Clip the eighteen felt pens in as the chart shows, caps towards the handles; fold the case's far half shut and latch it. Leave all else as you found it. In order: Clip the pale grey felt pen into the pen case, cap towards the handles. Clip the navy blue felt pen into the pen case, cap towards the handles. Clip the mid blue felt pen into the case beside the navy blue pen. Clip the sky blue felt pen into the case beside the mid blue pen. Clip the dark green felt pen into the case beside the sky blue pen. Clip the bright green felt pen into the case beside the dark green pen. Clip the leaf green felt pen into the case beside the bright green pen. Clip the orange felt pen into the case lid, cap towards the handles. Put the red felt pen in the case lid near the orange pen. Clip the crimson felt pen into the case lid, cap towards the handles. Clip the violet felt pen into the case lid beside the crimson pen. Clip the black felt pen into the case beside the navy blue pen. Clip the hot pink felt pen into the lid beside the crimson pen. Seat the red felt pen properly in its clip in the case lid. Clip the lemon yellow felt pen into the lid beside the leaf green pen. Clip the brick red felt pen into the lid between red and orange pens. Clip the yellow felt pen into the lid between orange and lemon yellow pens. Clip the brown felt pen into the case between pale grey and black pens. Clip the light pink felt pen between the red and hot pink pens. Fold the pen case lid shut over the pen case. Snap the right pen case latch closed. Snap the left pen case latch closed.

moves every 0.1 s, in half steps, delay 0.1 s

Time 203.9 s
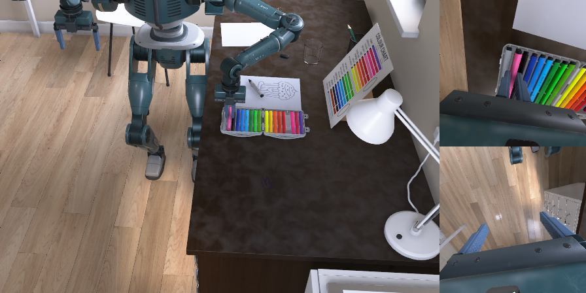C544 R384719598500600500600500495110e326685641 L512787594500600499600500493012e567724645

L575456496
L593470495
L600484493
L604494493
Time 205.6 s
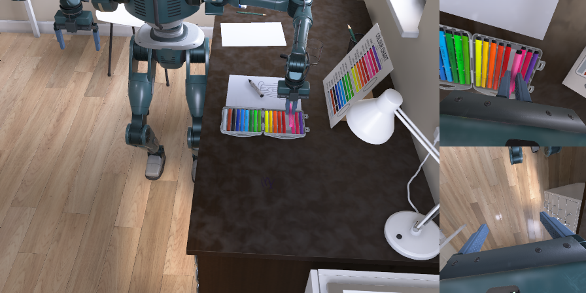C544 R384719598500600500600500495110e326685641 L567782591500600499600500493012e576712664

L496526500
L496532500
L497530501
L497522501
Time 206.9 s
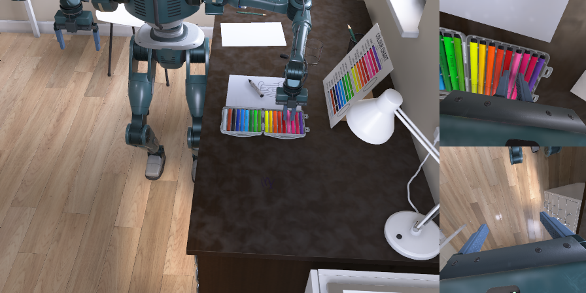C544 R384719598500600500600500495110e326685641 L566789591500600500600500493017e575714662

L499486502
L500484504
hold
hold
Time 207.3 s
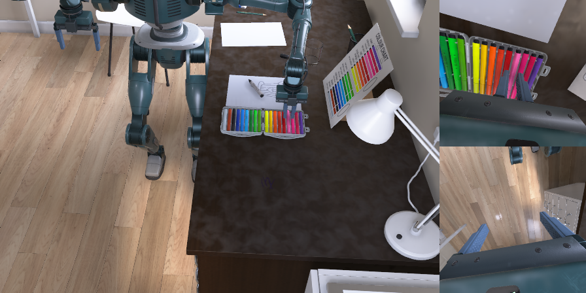C544 R384719598500600500600500495110e326685641 L566787591500600500600500493017e576713663

hold
L500500500500500500483
hold
hold
hold
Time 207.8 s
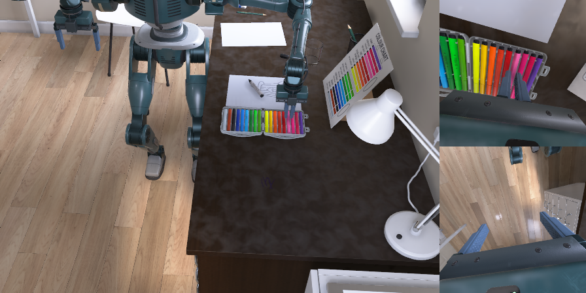C544 R384719598500600500600500495110e326685641 L566787591500600500600500493001e576713663

hold
hold
L500506500
L500514500
L500518500
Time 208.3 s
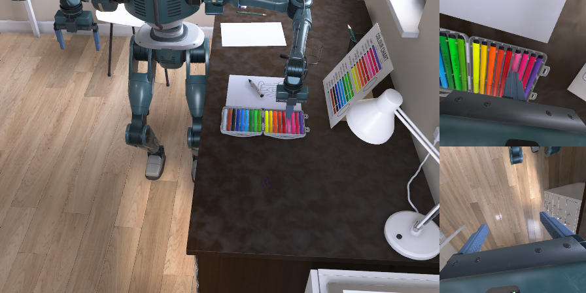C544 R384719598500600500600500495110e326685641 L566788591500600500600500493000e576714663

L500518500
L500520500
L500516500
L500518500
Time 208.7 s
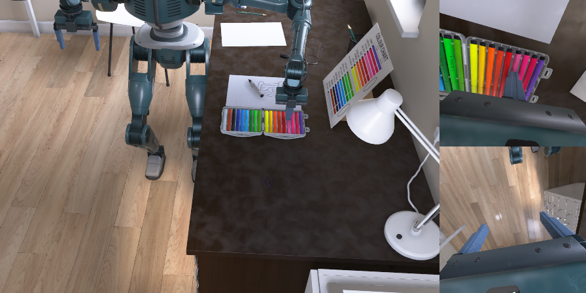C544 R383719598500600500600500495110e326685641 L566790591500600500600500493000e576714663

hold
L500518500500500500500
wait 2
L501496498502496501540
L503474497502490501540
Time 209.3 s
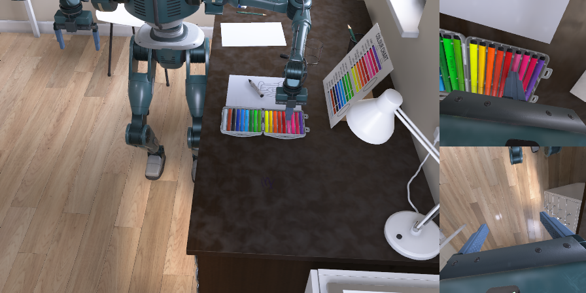C544 R384719598500600500600500495110e326685641 L566789591500600501600500495007e576714663

L510454491506472500540
L518446488511454500500
L521464485514444503500e493498469
L521482485514442503500e490504466
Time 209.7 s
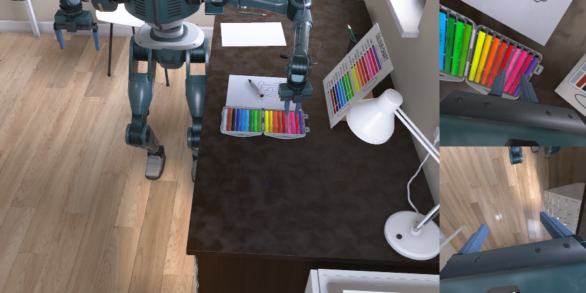C544 R384719598500600500600500495110e326685641 L570780589497600508596501529042e575714659

L520490482514442503500
L519494484515440506500
L520494482511440509500
L519494484510440508500
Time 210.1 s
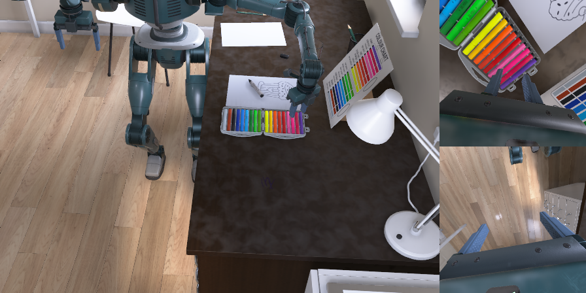C544 R384719598500600500600500495110e326685641 L573779585488598514577500563042e572717652

L518496482509442510500
L518496482509442510500
L517498479508442512500
L517498479505442513500
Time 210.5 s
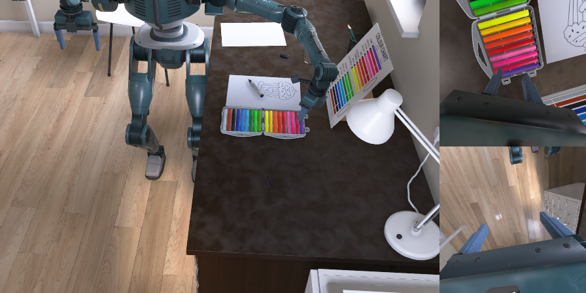C544 R384719598500600500600500495110e326685641 L578778581472595512538500592042e569719645

L516502481504446512500
L516506483503454510500
L512514487501468507500
L507518492500478504500
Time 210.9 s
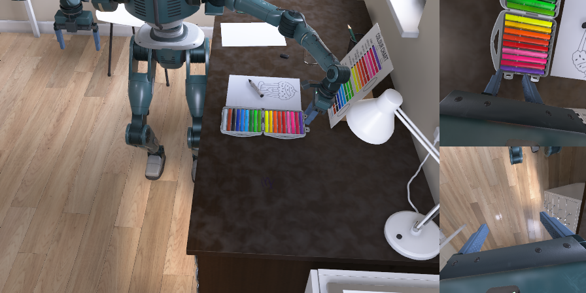C544 R384719598500600500600500495110e326685641 L580779577463593504511500599042e566720642

L504514495
hold
hold
hold
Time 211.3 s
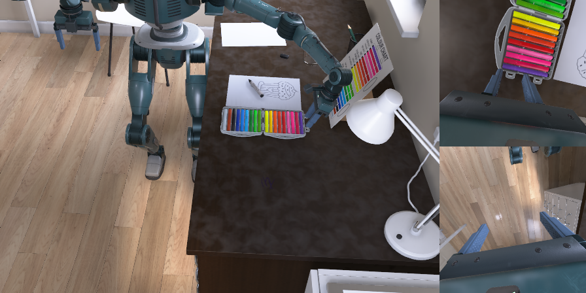C544 R384719598500600500600500495110e326685641 L581780577462593503506500600042e566721641

L500514500500500500490
L501528498
L501538498
L501540498
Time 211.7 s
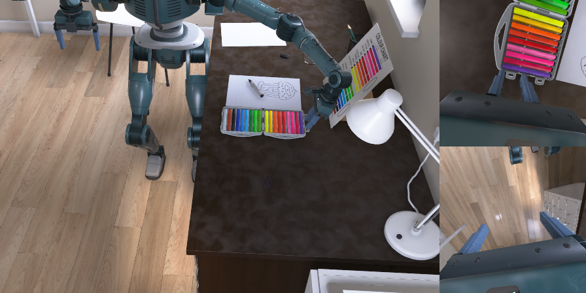C544 R384719598500600500600500495110e326685641 L581785576462593503506500600032e564723639

L500530500499500497500
L498518499
L500508500
hold
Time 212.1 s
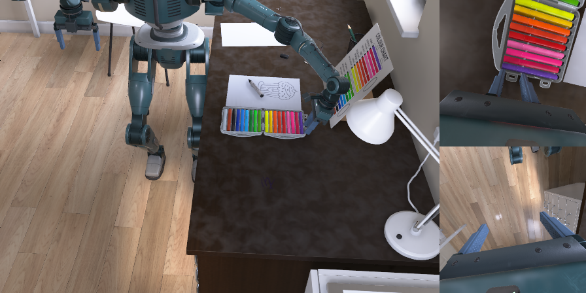C544 R384719598500600500600500495110e326685641 L581790576463593502506500600032e564725639

hold
L500502500500500500497
hold
L500502500500500500497
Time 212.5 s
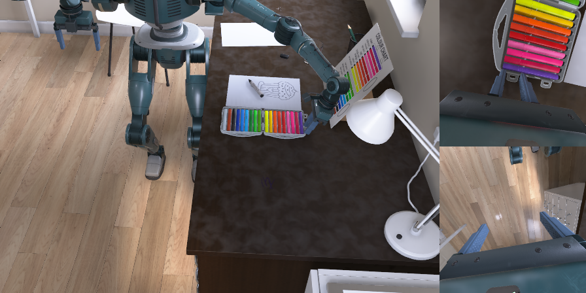C544 R384719598500600500600500495110e326685641 L581790576463593502506500600029e564725639

hold
L500502500500500500497
hold
L500502500500500500497
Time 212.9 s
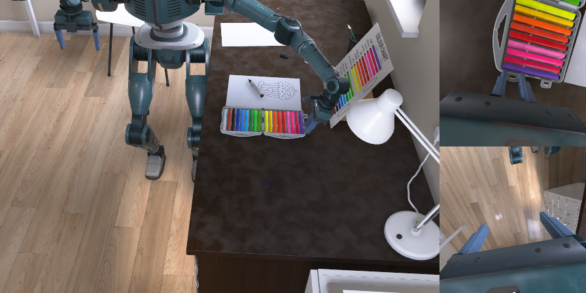C544 R384719598500600500600500495110e326685641 L581790576463593502506501600022e564725639

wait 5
L500490500
L500476500501500498500e510482506
L496458498500500496500
L491448501499500493500
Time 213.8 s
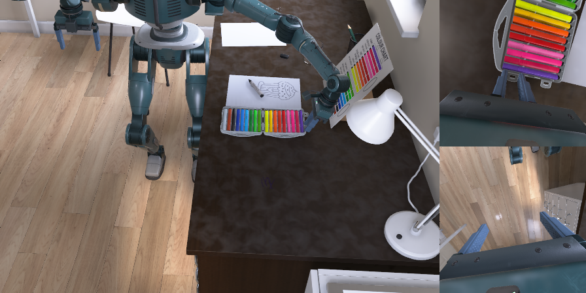C544 R384719598500600500600500495110e326685641 L581785576464593502506500600023e566722641

L485434500500500489500
L476424501499500487500
L463420500499500487500
L454422501499500487500
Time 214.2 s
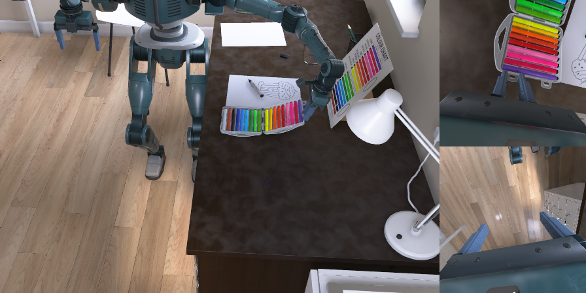C544 R384719598500600500600500495110e326685641 L574768577475597502506500600023e571716648

L444426501498500484500
L435432501499500482500
L427442505499502482500
L420452504499502482500
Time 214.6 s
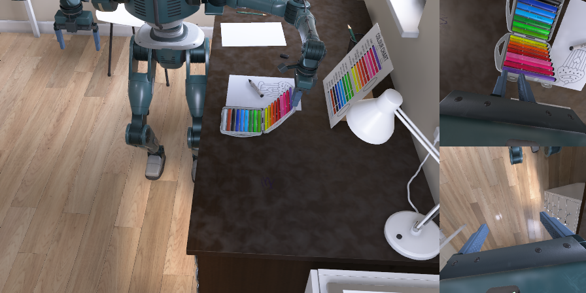C544 R384719598500600500600500495110e326685641 L562756578487599500507500600023e572712652

L414462504500500483500
L410472504500500483500
L407484505499500482500e487496469
L407496505499500482500
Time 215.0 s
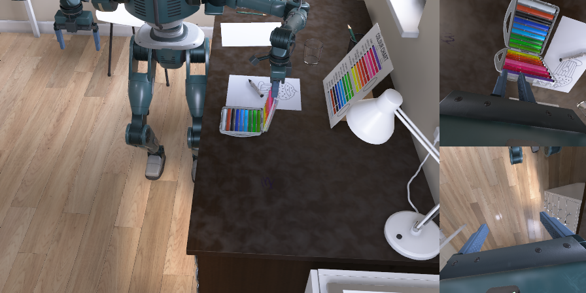C544 R384719598500600500600500495110e326685641 L541749579503600499507500600023e570711647

L407508505499500480500
L407520505499500480500
L412532505499500480500
L416542505499500480500e459506442
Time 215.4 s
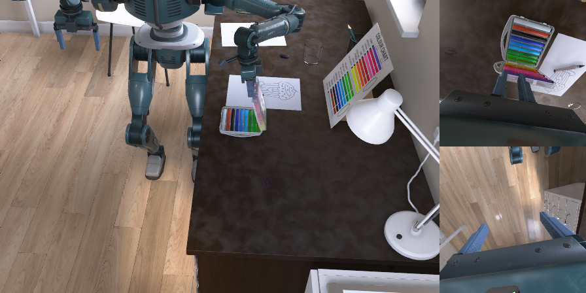C544 R384719598500600500600500495110e326685641 L524753580517599498507500600023e564714636

L422552505500500478500e456500443
L427558505498500478500e452500444
L435568506498500478500e447510446
L445572503498500480500e444522451
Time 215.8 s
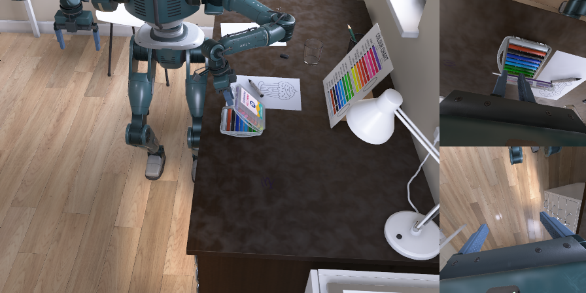C544 R384719598500600500600500495110e326685641 L508765581533594497507500600023e553715623

L455576503499500480500
L464576503499500480500
L475570503499500482500
L484562502500500485500
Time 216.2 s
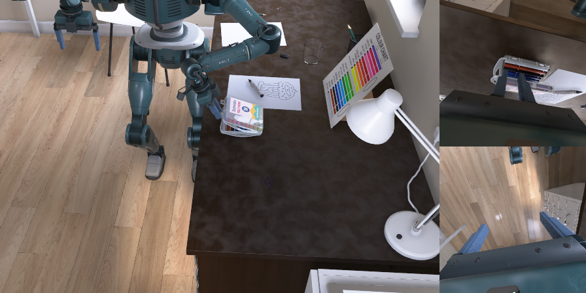C544 R384719598500600500600500495110e326685641 L500782582548587497506500600023e542722616

L491550501498500488500
L496540500499502491500
L497528501500502494500
L500518500500500496500
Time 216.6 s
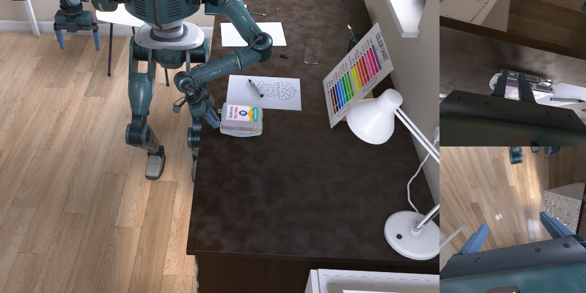C544 R384719598500600500600500495110e326685641 L499790582554584496507500600023e536727614

hold
L500506500
hold
hold
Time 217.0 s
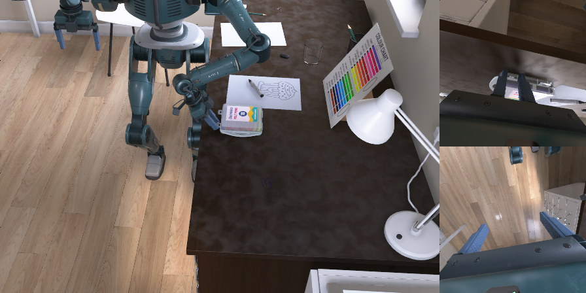C544 R384719598500600500600500495110e326685641 L499790582555583496507500600023e536728614

L500504500501500503540
L500504500501500503540
L502502501500500500540
L500498500500500500540
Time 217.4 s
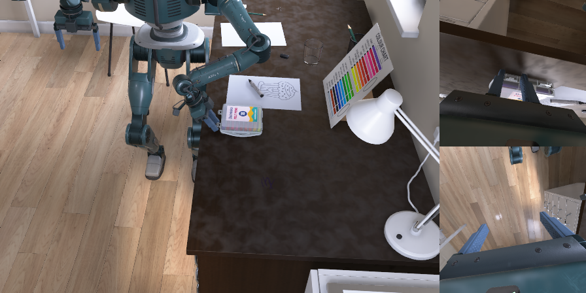C544 R384719598500600500600500495110e326685641 L499791582555584496507500600042e536728614

L500498500500500500540
L500500500
hold
hold
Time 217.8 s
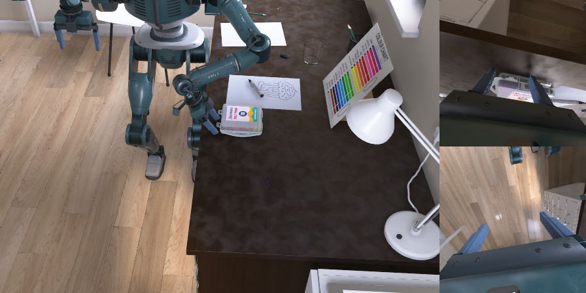C544 R384719598500600500600500495110e326685641 L499791582555584496507500600078e536728614

hold
L498486499e502486496
L494464500499502502500
L496450498504516506500
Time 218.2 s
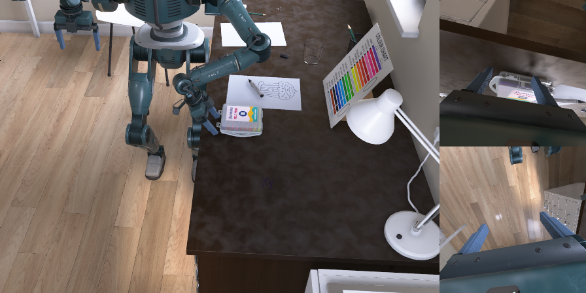C544 R384719598500600500600500495110e326685641 L499787582554584496507500600082e536726613

L503450497508534512500
L510462496512548518500
L513476495514554519500
L517486496517556516500
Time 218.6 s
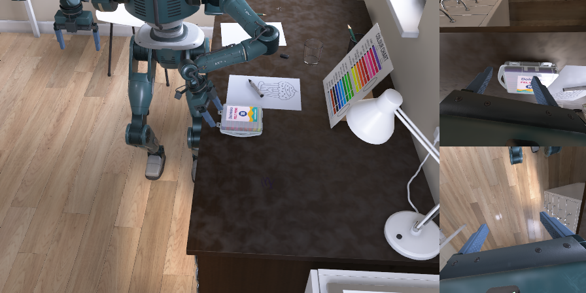C544 R384719598500600500600500495110e326685641 L501779581542590487539495592082e545720618

L517490496520558515500
L516492498521558513500e536476528
L516496498522556509500
L517500500523556507500
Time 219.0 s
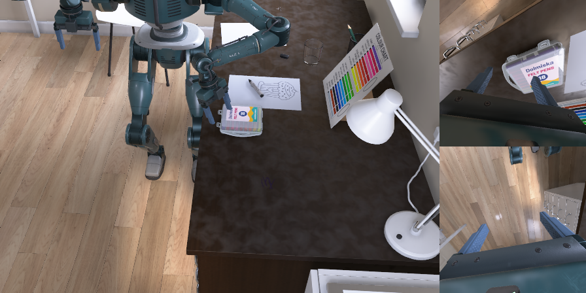C544 R384719598500600500600500495110e326685641 L504778581526596488577487562082e554715624

L517504500522556505500
L516506502523558501500
L516508502524558499500
L515508500521554496500
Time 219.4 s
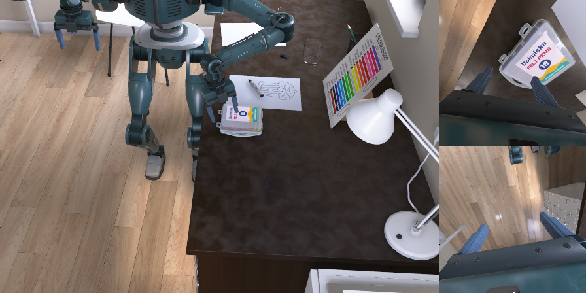C544 R384719598500600500600500495110e326685641 L507779581522597493594481527082e556714627

L515508500519548495500
L513506501515538495500
L510502502510528496500
L506500500506516496500
